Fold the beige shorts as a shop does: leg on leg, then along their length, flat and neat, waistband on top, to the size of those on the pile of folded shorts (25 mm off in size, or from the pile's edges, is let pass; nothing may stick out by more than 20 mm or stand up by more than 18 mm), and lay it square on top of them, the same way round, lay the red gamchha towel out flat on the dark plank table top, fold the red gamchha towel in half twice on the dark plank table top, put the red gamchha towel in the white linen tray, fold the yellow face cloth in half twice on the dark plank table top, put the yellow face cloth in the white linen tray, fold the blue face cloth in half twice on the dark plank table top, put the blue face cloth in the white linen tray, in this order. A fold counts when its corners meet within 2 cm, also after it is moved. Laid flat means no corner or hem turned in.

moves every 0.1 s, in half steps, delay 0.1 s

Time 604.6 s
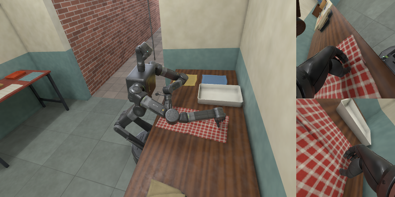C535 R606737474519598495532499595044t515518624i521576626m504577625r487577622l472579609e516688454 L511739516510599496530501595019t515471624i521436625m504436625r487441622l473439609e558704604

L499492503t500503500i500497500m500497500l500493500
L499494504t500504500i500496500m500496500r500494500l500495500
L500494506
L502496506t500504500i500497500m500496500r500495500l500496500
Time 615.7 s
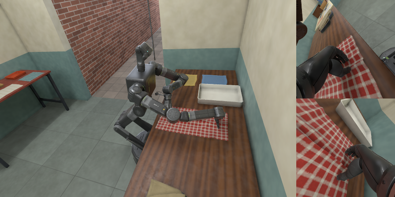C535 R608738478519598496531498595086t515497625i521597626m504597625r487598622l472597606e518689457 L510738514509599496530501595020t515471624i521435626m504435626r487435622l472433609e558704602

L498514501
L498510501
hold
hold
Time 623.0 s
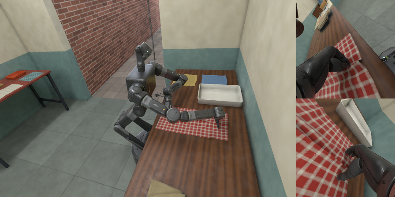C535 R607738478519598496531498595086t515497625i521597626m504597625r487598622l472597606e518689457 L510742514509599495530502595000t513451623i522452625m502453626r487453621l472451609e557706604

R498488501 L499492503t502508501i499495500m500493500r500490501l500493500
R498482501t500501500i500499500m500498500r500497500l500498501 L501482502t501507501i500497500m499496499r500495500l500496500
R495468497498504501500t500503500m500499500 L506458500500496500500t501512502i499493500m500492501r500493500l501494500
R490458495498510501500t500513501i500494501m500497500r500495500l500497501 L515438499502490499500t501509503i499498500m500496501r500498500l500497500
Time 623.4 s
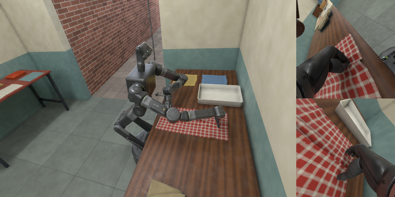C535 R607736478518598496532498595084t515497625i521596626m504596625r487596622l472596606e518689457 L510740515509599496530501595000t514453622i522447626m504449625r487446621l472445609e557705604

R484458490498516501500t500503500i500497500m500496500l500497501 L523440501502484499500t501511502i500494500m500492500r500493500l500494500
R481468487498520501500t500501499i500498499m500495500r500495500 L532456502504482499500t500503500i500499500m500497499r500498500l500497500
R478480484496522501500t500500499i500499499m500495500l500498501 L539474504504480499500t500507500i500494500m500493500r500493500l500493500
R476488485499522503500i500497500m500495500r500496500l500497501 L548484505502478499500t500502500i499499500m500499500r500499500l500498500
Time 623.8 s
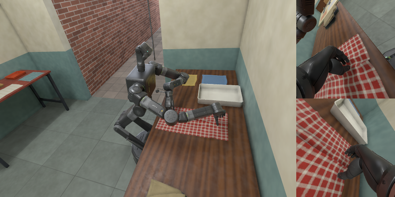C535 R605729476517598492542500591074t515503625i521592625m504592625r487591622l472593608e514688451 L516730515510599498520500598008t515464624i522442626m504441625r487441621l472440609e560700602

R474492483499524503500t500503500i500498500m500499500l500497501 L553492508502476499500t500507500i500494500m500494500r500494500l500494500
R471492482499526504500t500511500i500493500m500497499r500497500l500497501 L557494509502474499500t500502500i500498500m500499500r500499500l500498500
R469492481501528504500t500502500i500499500m500498500 L562496509502472499500t500507500i500493500m500493500r500494500l500493500
R469494481501530504500t500500499i500499500m500499500r500498500l500497500 L564496511502472499500t500502500i500498500m500498500r500498500l500498500
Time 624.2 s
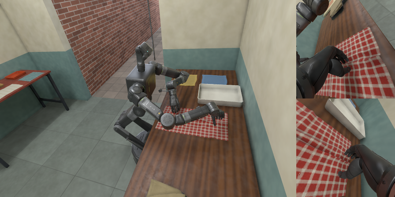C535 R599728472513598488557502582062t515510625i521587625m504588625r487587622l473589609e507689444 L527728516510599502503498600018t515470625i521437626m504437625r487436621l472434609e561698605

R469494481501530504500t500505500i500496500m500497500l500498500 L566496510503472501500t500506500i500494500m500494500r500493500l500494500
R469496483499530504500t500501500i500498500m500498500r500498500l500499500 L569496511503472501500t500501500i500498500m500499500r500498500l500499500
R469496483502530506500t500503500i500499500m500499500r500498500l500499500e468494473 L568496509503472501500t500506500i500494500m500494500r500494500l500494500
R469496483502530506500t500509500i500496500m500497500r500497500l500498500 L568498509502472499500t501502500i500499500m500499500r500499500l500499500
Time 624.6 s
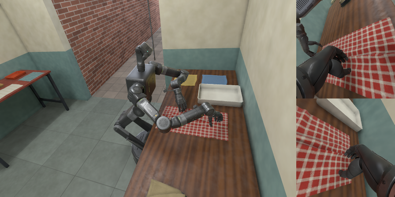C535 R593728468508599487572503569058t515512624i521585625m504585625r487585622l473587609e500690438 L540728518508600505484496599028t514475625i521431626m504432625r487430621l472429609e561696610

R469494483501530504500t500501500i500499500m500499500l500498500 L566496508502470499500t501505500i500496500m500496500r500496500l500496500
R472496486501530504500t500505500i500496500m500497500r500498500l500498500 L563498507502472499500t500502500i500499500m500499500r500499500l500498500
R475498487501530504500t500496500i500498500 L558498504501472502500t500503500i500497500m500497500r500497500l500497500e503488503
R475498489501528504500t500498500m500498500r500498500l500498500 L558500502501472502500
